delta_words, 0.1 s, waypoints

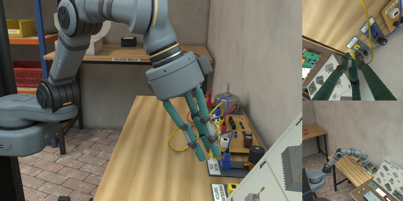R 118 294 523, 42 90 -13, 23 4 97, 21. Base. Camera 406, 0 34 94, 100 -1 0

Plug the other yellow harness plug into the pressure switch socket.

R right 17 down 11 near 1 tipaway 5 cw 6 tipright 5 close 9 B500500500
